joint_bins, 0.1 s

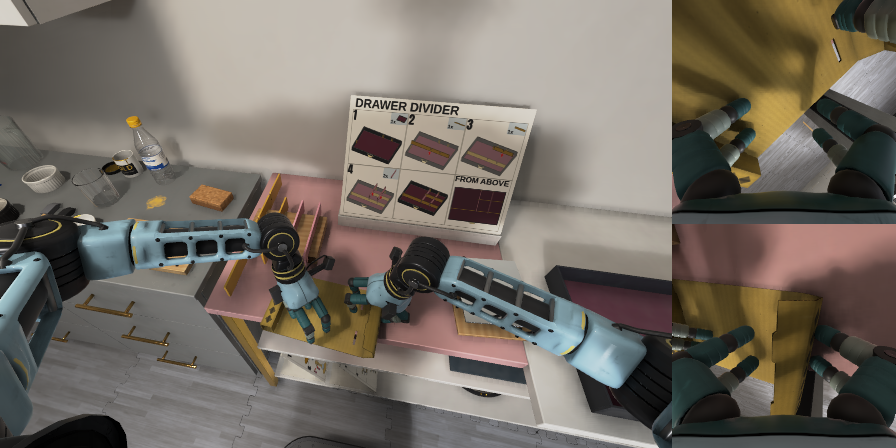R joints 50 31 -76 103 -122 71 -21, 414 -11 28, 7 31 -95, -1 -95 -31, 55, tips 19 -35 118, 19 36 118, -19 36 118, -19 -36 118. L joints 66 46 -93 105 -90 70 -80, 361 110 26, -26 -26 -93, -67 -65 37, 65, tips 19 40 125, 19 -41 124, -19 -40 125, -19 41 125. Torso joints 740. Base. Head 10 49. Camera 126 12 618, 65 11 -75, 17 -99 0

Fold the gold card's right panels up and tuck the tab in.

129 127 125 130 121 125 122 124 128 128 128 128 128 128 128 128 128 128 128 128 128 128 128 128 128 128 128 169 128 128 128 128 128 128 128 128 128 128 128 128 128 128 128 128 128 128
